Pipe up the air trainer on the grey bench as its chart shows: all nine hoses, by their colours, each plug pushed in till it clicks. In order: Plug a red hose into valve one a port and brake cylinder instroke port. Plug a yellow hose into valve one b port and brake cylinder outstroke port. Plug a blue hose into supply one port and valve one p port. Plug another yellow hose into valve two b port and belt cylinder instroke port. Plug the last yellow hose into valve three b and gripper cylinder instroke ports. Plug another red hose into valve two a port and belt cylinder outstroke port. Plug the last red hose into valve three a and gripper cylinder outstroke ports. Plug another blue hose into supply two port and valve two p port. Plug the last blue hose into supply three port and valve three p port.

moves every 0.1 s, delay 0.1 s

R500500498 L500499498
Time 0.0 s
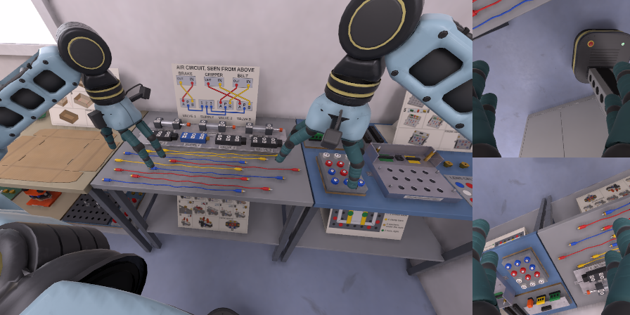C545 R539563309500600500412500548112t519434631i519566631m481566631r481434631e590540262 L440576334500600500588500452111t519566631i519434631m481434631r481566631e389554287 E528545

B501502501
B505508505
B510517511
R499500502 L499501502 B515526516
B519534521
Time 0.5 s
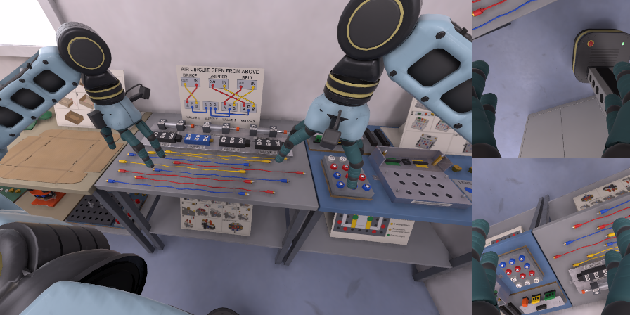C545 R539563310500600500412500548112t519434631i519566631m481566631r481434631e590541261 L439576334500600500588500452111t519566631i519434631m481434631r481566631e389555288 E528545

B523541525
B526547529
B528552532
B530555535
B532558536
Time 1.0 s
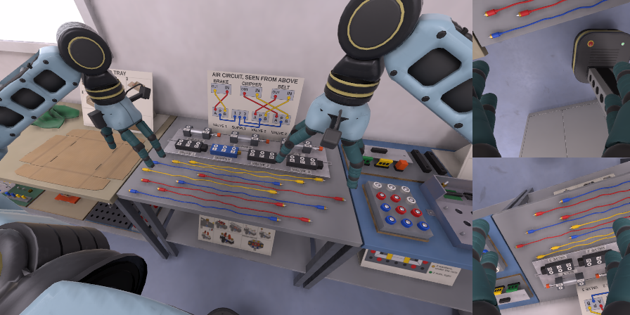C545 R539563309500600500412500548112t519434631i519566631m481566631r481434631e592540258 L439576334500600500588500452111t519566631i519434631m481434631r481566631e391554286 E528545

B532560537
B532560537
B532559536
B531556534
B529552532
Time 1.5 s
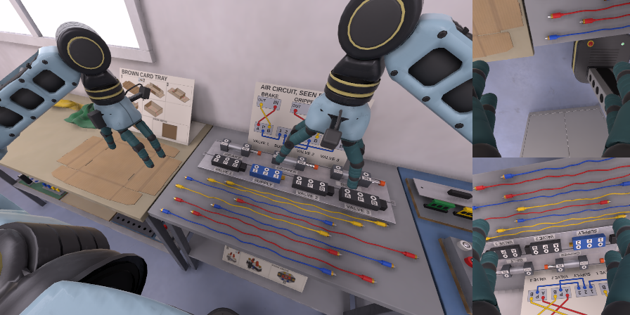C545 R539563309500600500412500548112t519434631i519566631m481566631r481434631e592540257 L440576334500600500588500452111t519566631i519434631m481434631r481566631e392555285 E528545

B526547530
B523541526
B519534521
B515527516
B510518512
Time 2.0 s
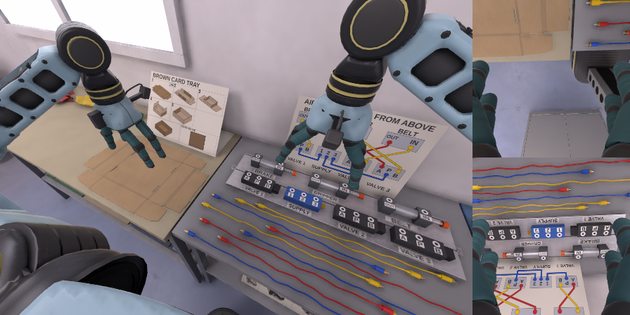C545 R540563309500600500412500548112t519434631i519566631m481566631r481434631e592540258 L440576333500600500588500452111t519566631i519434631m481434631r481566631e391554286 E528545

B505509506
hold
hold
hold
hold
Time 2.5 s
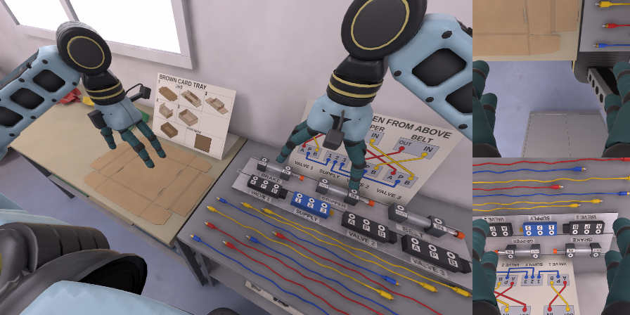C545 R540563309500600500412500548112t519434631i519566631m481566631r481434631e590541262 L440576334500600500588500452111t519566631i519434631m481434631r481566631e389554288 E528545

R498500501
hold
hold
hold
hold
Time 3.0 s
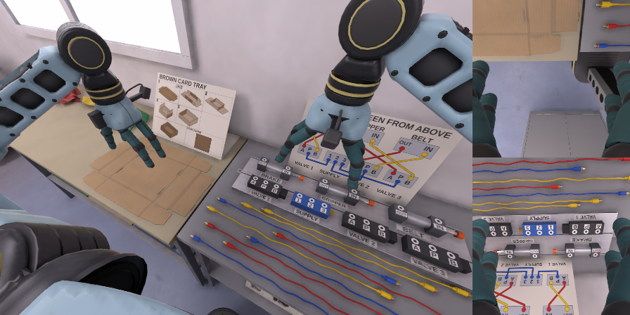C545 R540563309500600500412500548112t519434631i519566631m481566631r481434631e590540262 L440576334500600500588500452111t519566631i519434631m481434631r481566631e389554287 E528545

hold
hold
R500497498 L500497499
R501490498e499491500 L501490498e500491501
R501482498e499483500 L501482498e500483501
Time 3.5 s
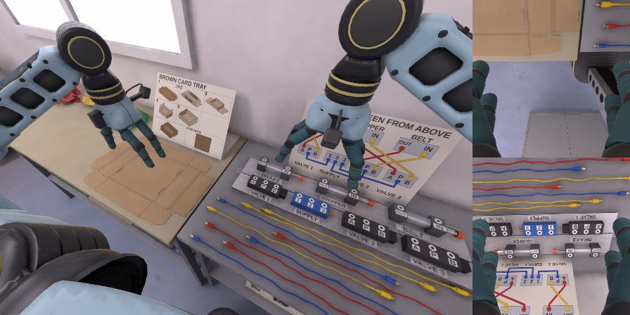C545 R539562309500600500412500548112t519434631i519566631m481566631r481434631e590540262 L440576334500600500588500452111t519566631i519434631m481434631r481566631e389554288 E528545

R501477498e499477501 L501476498e500477501
R500478498e500477501 L500477498e500476500
R500484498 L500484498e500483500
hold
hold
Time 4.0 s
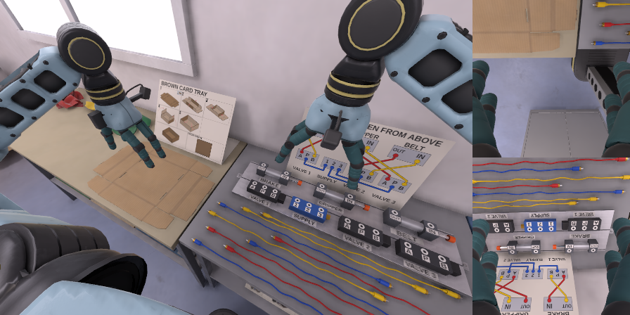C545 R539563309500600500412500548112t519434631i519566631m481566631r481434631e590541262 L440576334500600500588500452111t519566631i519434631m481434631r481566631e389555288 E528545

hold
hold
hold
E494502
E473508
E443516
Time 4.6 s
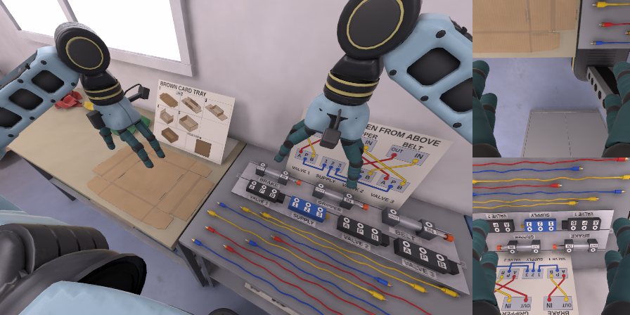C545 R538563310500600500412500547112t519434631i519566631m481566631r481434631e589541263 L438576333500600500588500453111t519566631i519434631m481434631r481566631e388555286 E528545

E415524
E404527
E415524
E445516
R501500499 L501499499
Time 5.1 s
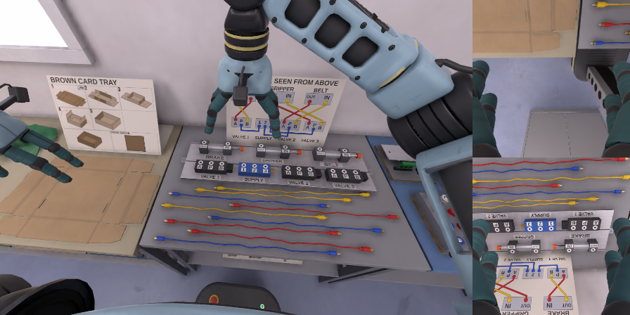C552 R502560320500600500400500506112t519434631i519566631m481566631r481434631e567538298 L401574300500600500600500493111t519566631i519434631m481434631r481566631e374552236 E503552

hold
hold
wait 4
L501500499
L500504498
L499509497500499499500
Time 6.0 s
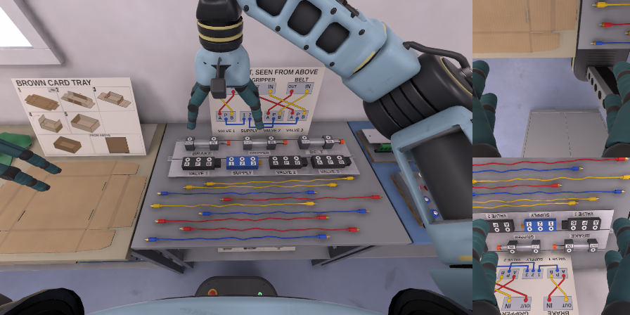C553 R496560320500600500400500500112t519434631i519566631m481566631r481434631e563538302 L397573294500600500600500499111t519566631i519434631m481434631r481566631e374552229 E500553

L497516496500498498500
L496523495501498497500
L496530493501498496500e504515482
L498537491502498495500e506519478
L501543490502498494500e508524476
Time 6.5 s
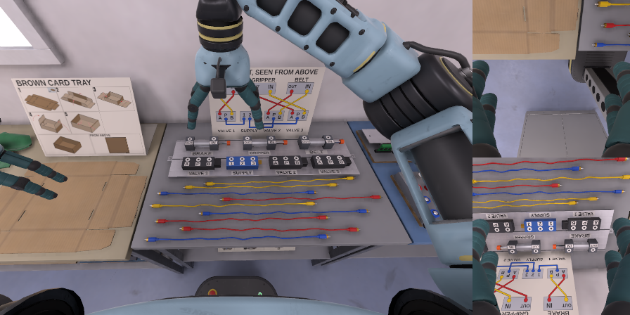C553 R496560320500600500400500500112t519434631i519566631m481566631r481434631e563538302 L395582293504600500600496502111t519566631i519434631m481434631r481566631e375555225 E500553

L505550490503498492500e510525471
L510555492505498491500e513529471
L516558497508499490500e516533472
L523558507513499491500e517533477
L529555523519499493500e517534485
